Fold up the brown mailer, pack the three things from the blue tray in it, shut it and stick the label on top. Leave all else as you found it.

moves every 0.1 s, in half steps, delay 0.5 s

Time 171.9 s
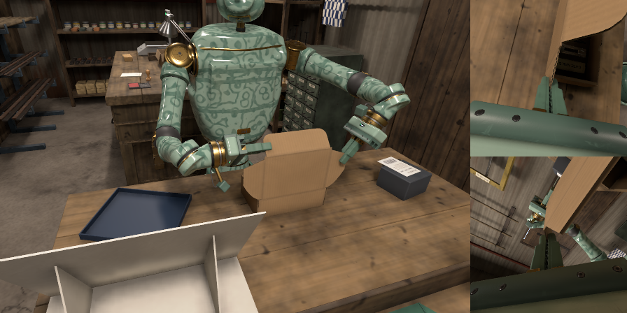C529 R526590426595500531479574564002e445608472 L580608438445582483470500595002e617571518

R500518500433502478500
R501516497433502478500
R502516495433502478500
R502516495435502477500e529502506
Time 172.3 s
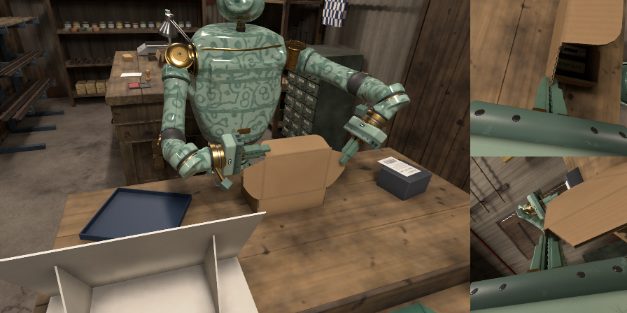C529 R525593427595500531493598520002e448611476 L580608438445582483470500595002e617571518

R501514493437502478500e531500506
R503512492446502483500
R502508495461502487500
R500502500499502498500
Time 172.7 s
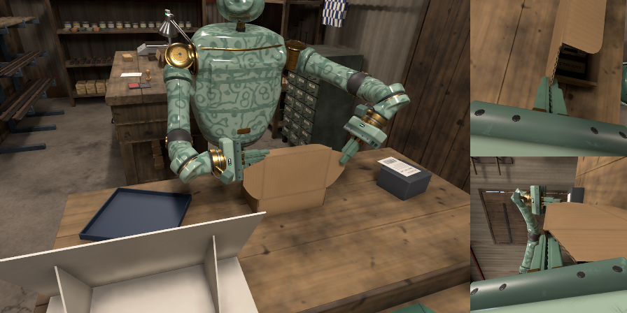C529 R525597427595500531509595471002e453613478 L580608438445582483470500595002e617571518

R498494505535502510500
R497490508556502516500
R497486508566500518500
R498484505569500521500e479500498
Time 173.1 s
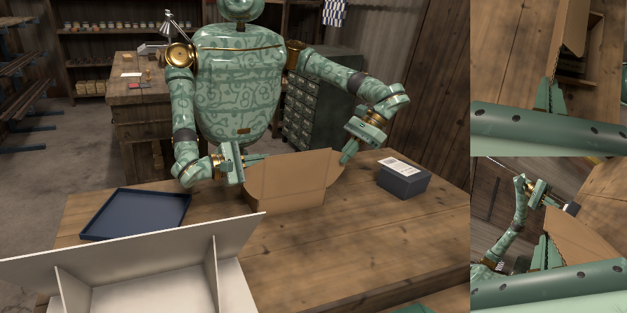C529 R526599426595501531521572434002e459613478 L580608438445582483470500595002e617571518

R498484505566500520538e481500498
R499490503542500514500
L499498503500500500500
R500496500504500500500
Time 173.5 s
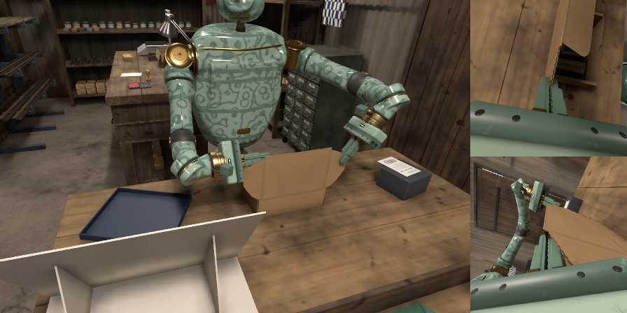C529 R526598427595501531514588454002e457613478 L580608437445582483470500595002e617571518

R494496501
R458492490501498502500
R418488480499494507500
R399484476482486508500
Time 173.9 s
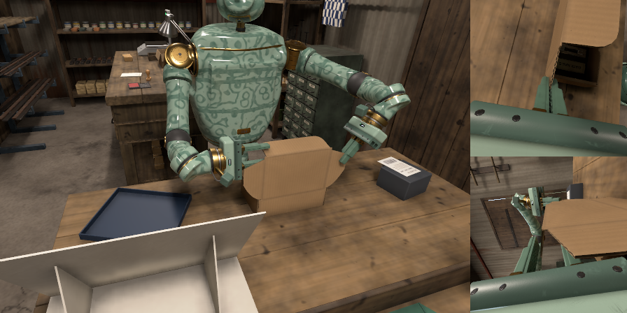C529 R525596427595501531503599489040e452613478 L580608437445582483470500595002e617571518

R406480481460480509500
R441486485445476510500e477440454
R474494487441472511500e504442456
R492500488441472511500e515446460
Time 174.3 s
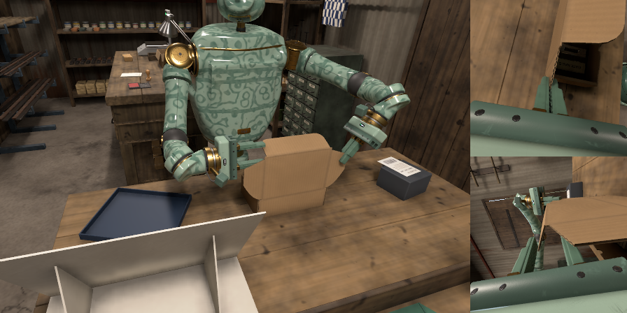C529 R520595426595502532502600490040e450612477 L580608438445582483470500595002e617571519

R494500487439472510500
R494500487439472510500e504450474
R496502486440474512500e494454477
R501506488440474512500e493464484
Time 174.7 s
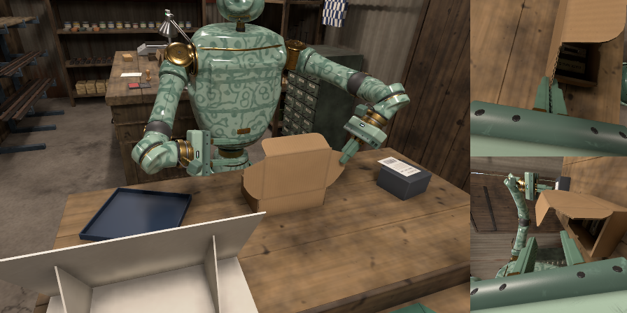C529 R503592421589519542498592461040e439602468 L580608438445582483470500595002e617571519

R507510490441474511500e502480490
R509510491441474511500e506490495
R511510491439472510500e508498498
R510508489439472510500e504500500
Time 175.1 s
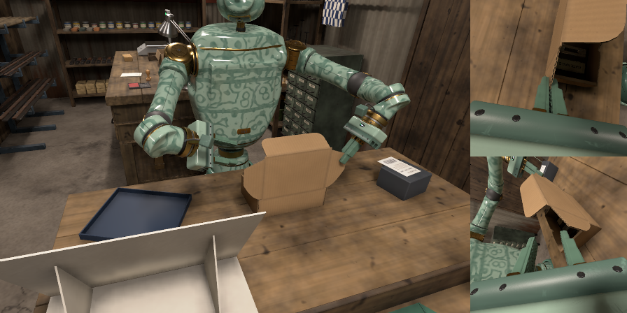C529 R502593418576546545504567426040e441591460 L580608438445582483470500595002e617571519

R510506489445476510500e507508501
R506504493466486507500
hold
hold
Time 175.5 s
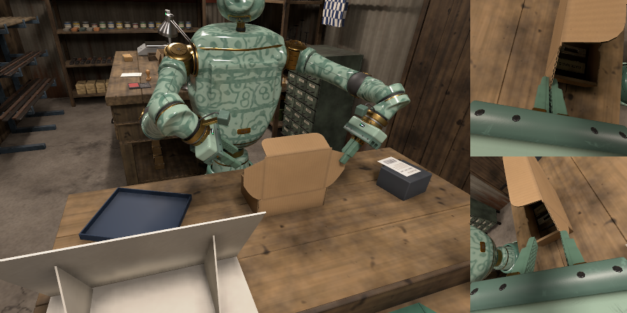C529 R503595416563570533517529406040e441585458 L580608438445582483470500595002e617571519

hold
hold
hold
R499498503
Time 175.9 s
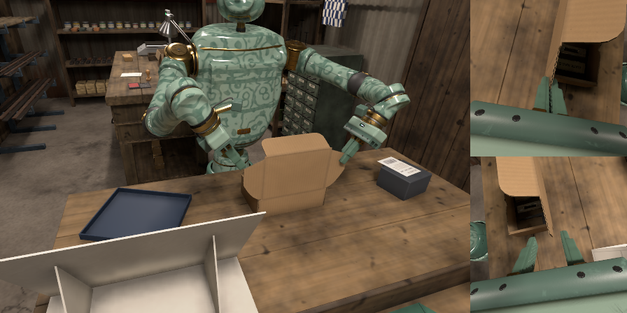C529 R505596414554582517530500405040e442586458 L580608438445582483470500595002e617571519

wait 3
R511522506
R525544506
R532554507
R529550506500498500460
R516532506
hold
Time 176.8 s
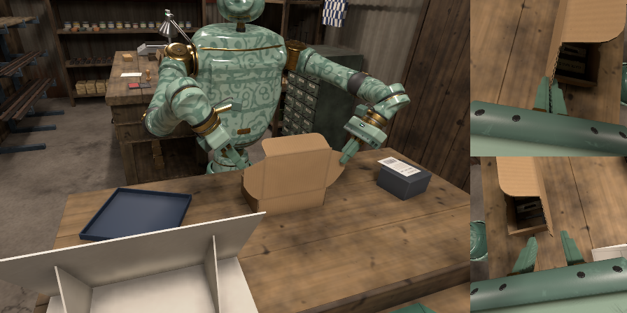C529 R505596414555582517530500405040e442587458 L580608438445582483470500595002e617571519

hold
R499498503500504500500 L498498501500498500500
R498498505500516500500 L498498505500484500500
R498498510500530500500e483530521 L496498511500468500500
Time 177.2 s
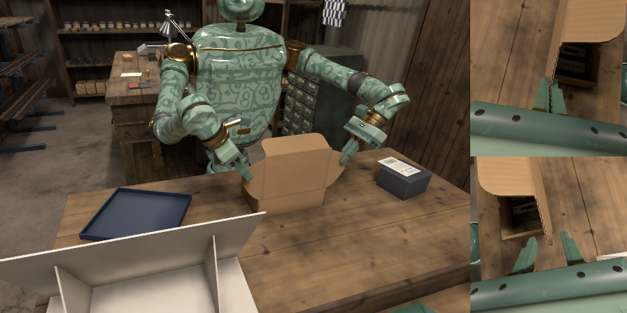C529 R511607415554582518531501405034e447593461 L580608438445582483470500595002e617571519

R497498517500544500500e478542530 L492498517500456500500
R498500521500554500500 L489498518500448500500
R499500522501558502500 L486498517500444500500e533490542
R501500522503558501500 L485498516501442502500
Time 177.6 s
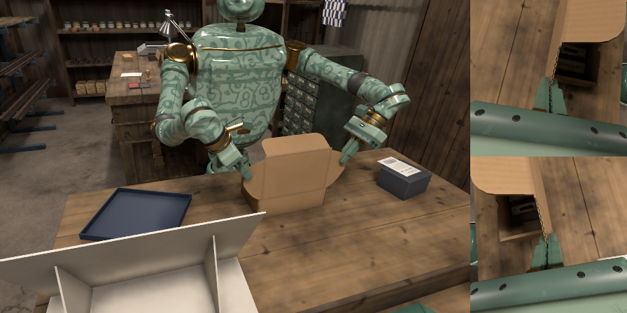C529 R511608415555582517530500405002e447594462 L580608438445582483469500595002e617571519

R506500522503560501500e491526524 L482498515501440502500
R507500521501560502500e502520519 L482496515501440502500
R509502520502560504500e510516513 L481496511501440502500
R510502517503560503500e517510508 L479498507503440501500
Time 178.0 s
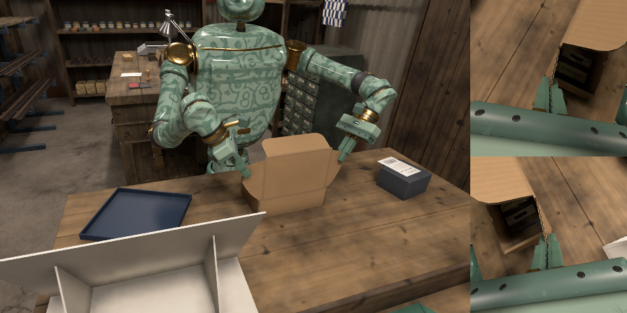C529 R511608418558582499500499400002e443602467 L579608440454582467442500581002e624572527

R511502515503560501500e528506505 L478498506501440502500
R513502514501558502500e539504504 L479498503500442500500
R514502511501558502500e550504504 L480498500500442500500
R515502509503556501500 L481498498501444502500
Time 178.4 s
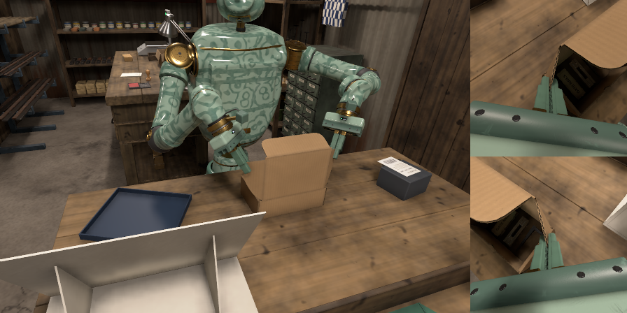C529 R512608422552581474456500410002e440608473 L575608443472582449412500548002e628569532

R513504505503548501500 L484498499501452502500
R511504504500538500500 L488500499498462501500
R502510508490522498500 L492504506488478497500
R493514514480508494500 L494508516477494493500
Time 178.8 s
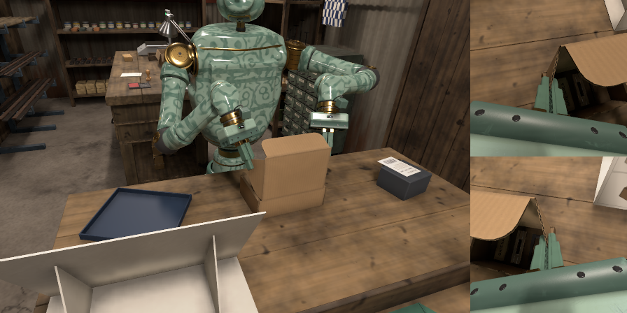C529 R515607426536581454422500438002e446610475 L571608445497582443400500505002e624567526

R488518521472502491500 L492514526469500490500
R487522526466502489500e422512512 L491518528465500490500
R487526526462502489500e420506512 L493522527460498490500
R487528524462502489500e428504515 L492524526460498490500
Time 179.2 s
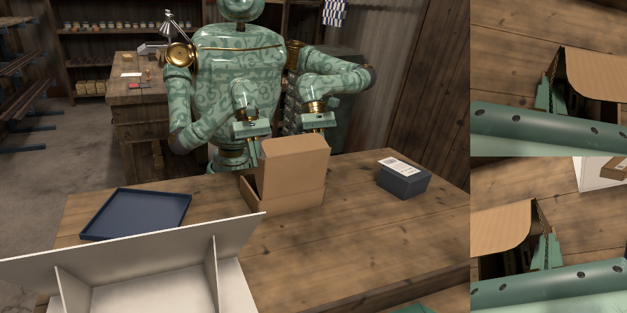C529 R518607428518581445405500469002e457611476 L568608444518582445405500470002e616564516

R488528521465502490500e439502517 L494524525462498489500
R490528518465502492500e452500515 L495524522465498490500
R491528513467502491500e463500515 L496524520465498492500
R492526510470504492500e472504515 L497524517468500493500
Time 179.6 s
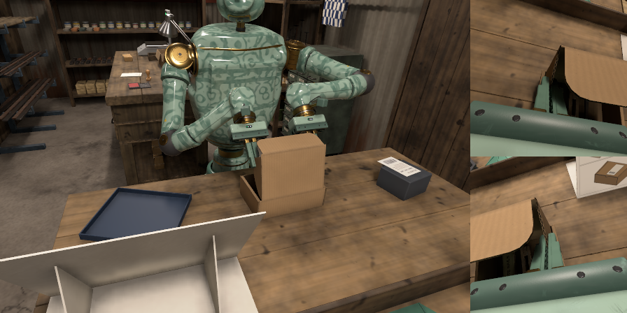C529 R517610432522566428404501471002e445614479 L566611448524567430405500468002e617570519

R493524508474504492500 L498522514471500494500
R492520506478502495500 L498518514476498496500
R495514502488502499500 L500512509486498498500
hold
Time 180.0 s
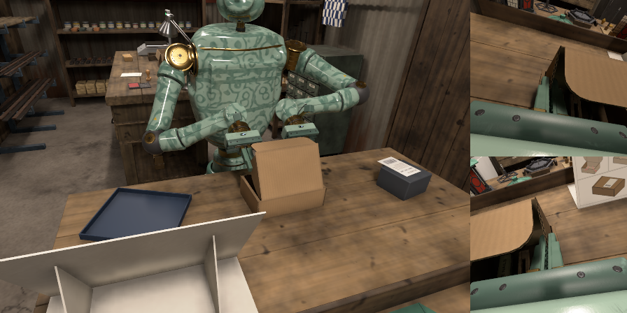C529 R515615437527541413404502471002e431614482 L564615453529542414405500468002e616581522

R497502497
L502500504
R497502497501504502528
hold
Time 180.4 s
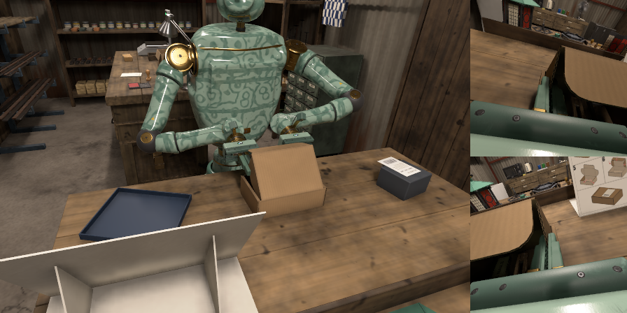C529 R515620440530520407405502470002e426615485 L563620456531522407405499468002e614589524

hold
hold
R499498507500500500500
R486492542
R472486572e479514531
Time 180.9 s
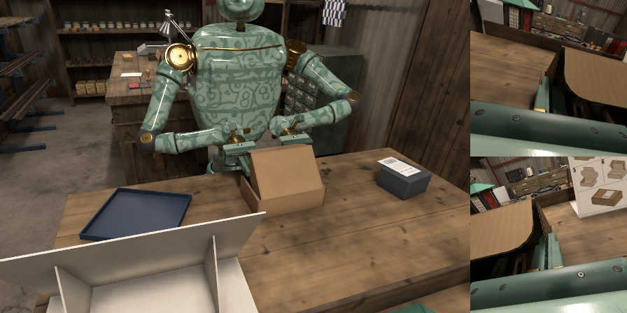C529 R514621440530518406405502470004e426615485 L563620456531520407405499468002e613590524

R449484547502496504500e449490514
R434486499506490508500e418452489
R450486472515474524500e413416458
R477480469526458537500e426390439
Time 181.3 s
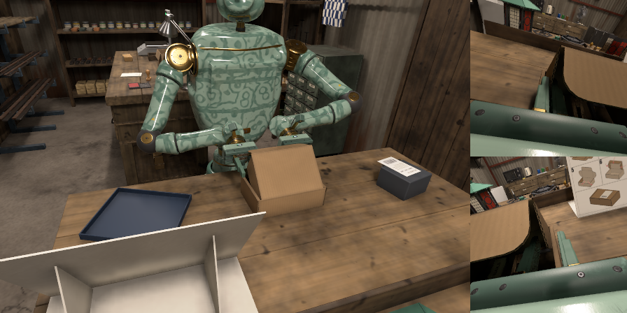C529 R514621440528519406404502471030e426615486 L563620456532520407405499467002e613590525

R491478471532450545500e437376439 L500500500
R493476475532448545536e450374448
R500466485532448545500
R507454497532448545500
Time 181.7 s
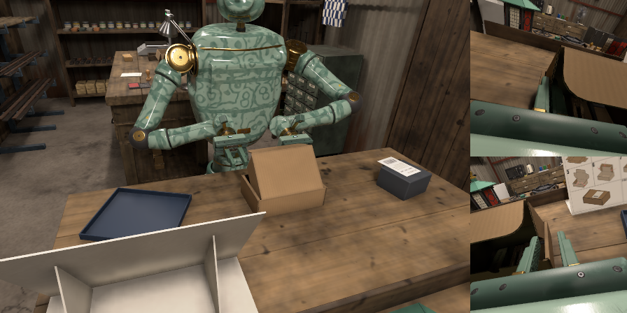C529 R504618449531522408405500468030e415613488 L563621456532520407405499467002e613590525

R514446502532448545500
R516446506533448544500
R527454510533448544500
R539464513532446547500
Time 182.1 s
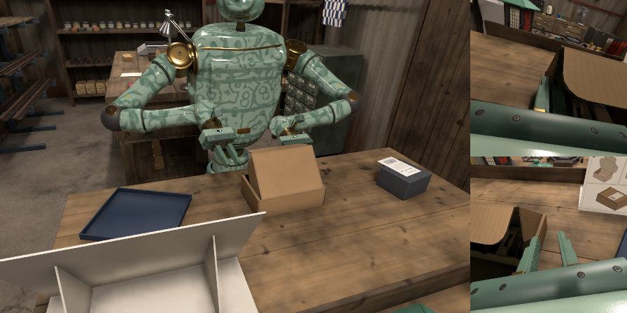C529 R501614442548551429424484437042e402588476 L563621456532520407405499467002e613590525

R556478516532446547500
R568490519533448544500
R574498521531448543500
R573502520530450541500
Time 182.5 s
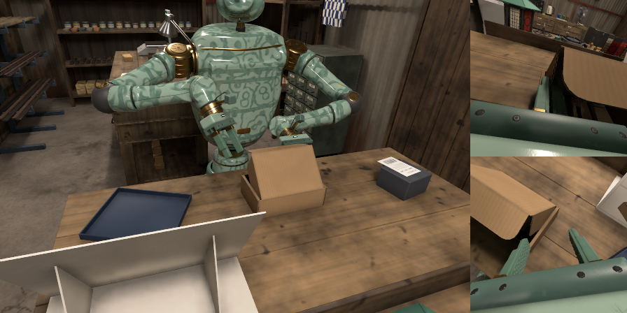C529 R503604442547580463460482410066e405570466 L563621456532520407406499467002e613590525

R570526519525460535500
R564550515516472526500
R539554509508486514500
R514542502
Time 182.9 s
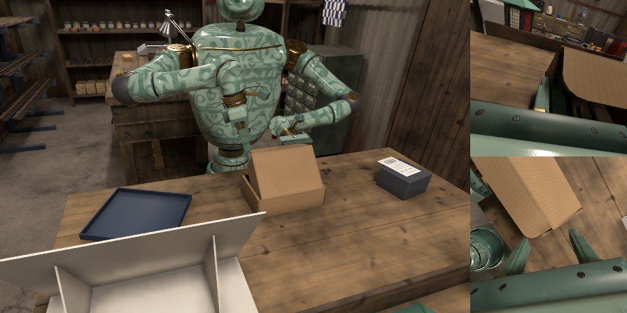C529 R513599444524597499501499400066e429559454 L563621456532520407406499467002e613590525

R500524500
hold
hold
hold
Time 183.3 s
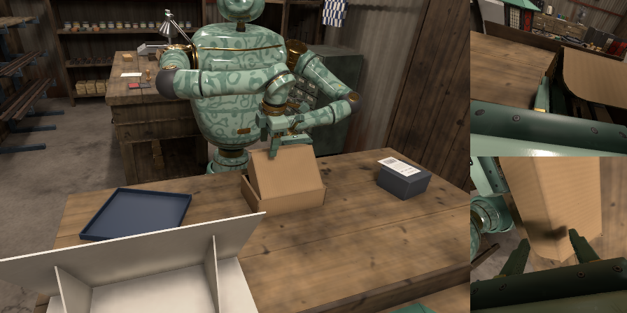C529 R528604448495598520529521407066e460555452 L563621456532520407405499467002e613590525

L500498500501502502528
hold
hold
hold
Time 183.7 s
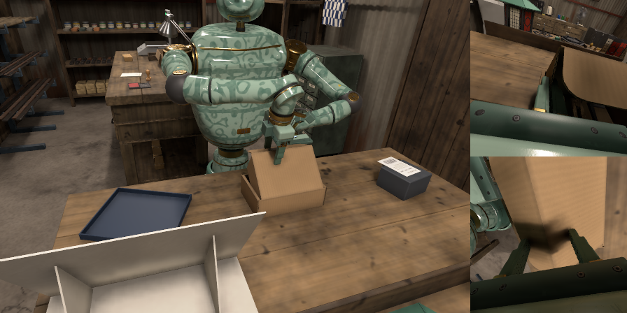C529 R530609448493598521530522407066e463558453 L563621456532519407405499467002e613590525

L497498508
L486492542
R497504503499502498496 L479484574e498538529
R497508503489502496500 L502486567e512518532
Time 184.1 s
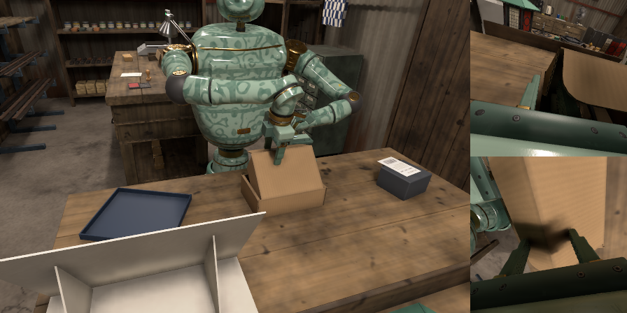C529 R530610448493598521530522407066e463559453 L563621456531519407405498468030e614590525

R499512503479502492495 L531492539499498498503e529490531
R498514501469502490500 L546496523501500493500e537472529
R498516501466500489494 L547496520505504487500e538464525
R498514501472500491500 L542494520509506476500e538458520
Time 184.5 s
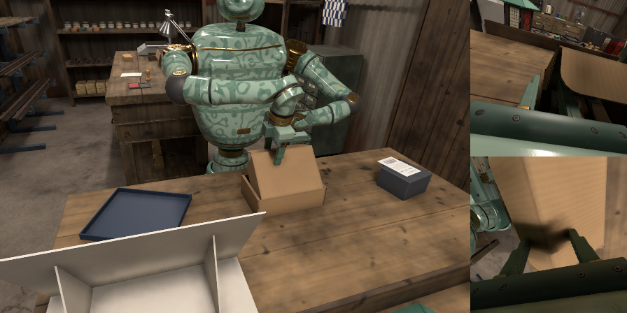C529 R530610448493598521530522407066e463559453 L562620462531520407405498468030e614592526

R498512501477500493500 L540494519512508468500e532456516
R498512501480500494500 L540494519512508464500e529454515
R498512501479500492492 L540494519514508463500
R499516498474502492500 L540494519515508465500
